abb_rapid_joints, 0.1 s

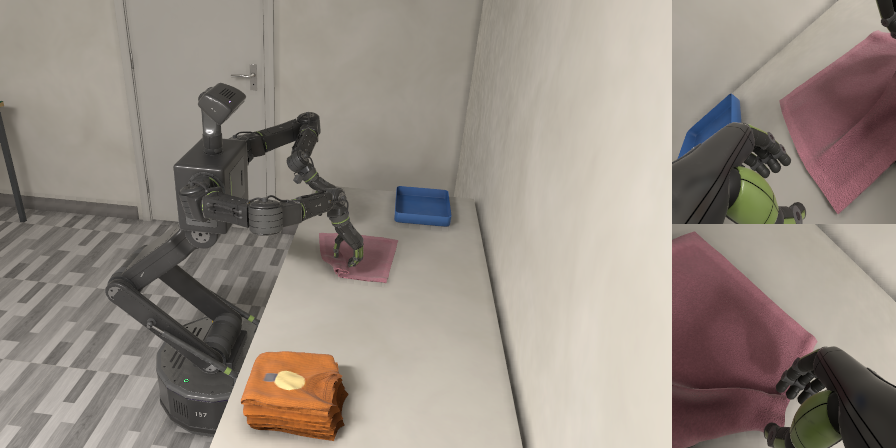R joints 104 37 -105 101 81 -73 68, 496 -131 840, -30 1 -95, 95 -3 -30, 35, tips 15 22 124, 21 72 125, 4 72 126, -12 73 122, -27 74 109. L joints 103 47 -102 139 53 -84 96, 402 130 864, 7 -1 -100, -100 0 -7, 43, tips 15 -18 124, 21 -76 125, 4 -76 125, -12 -76 122, -28 -78 109. Torso joints 285. Base. Camera 655 -1739 1827, -10 88 -47, 99 14 4
T_ROB_R: MoveAbsJ [103.8,36.6,-105.5,101.2,81.1,-72.8,68.2], vmax, fine, tool0;
T_ROB_R: g_MoveTo 35.1;
T_ROB_R: Set_thumb [14.7,21.9,124.3];
T_ROB_R: Set_index [21.1,71.9,125.3];
T_ROB_R: Set_middle [3.9,72.2,125.7];
T_ROB_R: Set_ring [-12.5,72.7,121.5];
T_ROB_R: Set_little [-27.2,74.5,109.1];
T_ROB_L: MoveAbsJ [103.3,46.7,-101.9,139.0,52.8,-84.2,96.5], vmax, fine, tool0;
T_ROB_L: g_MoveTo 42.9;
T_ROB_L: Set_thumb [15.1,-17.9,124.2];
T_ROB_L: Set_index [21.0,-75.8,125.3];
T_ROB_L: Set_middle [3.8,-75.9,125.1];
T_ROB_L: Set_ring [-12.3,-76.3,121.7];
T_ROB_L: Set_little [-27.9,-78.5,109.3];
Set_torso [285.1];
Set_base [0.0,0.0,0.0];

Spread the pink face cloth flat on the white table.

T_ROB_R: MoveAbsJ [105.8,38.8,-105.3,107.2,76.2,-72.7,73.1], vmax, fine, tool0;
T_ROB_R: g_MoveTo 40.5;
T_ROB_R: Set_thumb [14.7,18.6,124.3];
T_ROB_R: Set_index [21.1,74.3,125.3];
T_ROB_R: Set_middle [3.9,74.5,125.7];
T_ROB_R: Set_ring [-12.5,75.0,121.5];
T_ROB_R: Set_little [-27.3,76.9,109.1];
T_ROB_L: g_MoveTo 42.7;
T_ROB_L: Set_thumb [15.2,-18.3,124.1];
T_ROB_L: Set_index [21.0,-75.1,125.1];
T_ROB_L: Set_middle [3.8,-75.8,125.1];
T_ROB_L: Set_ring [-12.3,-77.1,121.7];
T_ROB_L: Set_little [-27.8,-78.3,109.3];
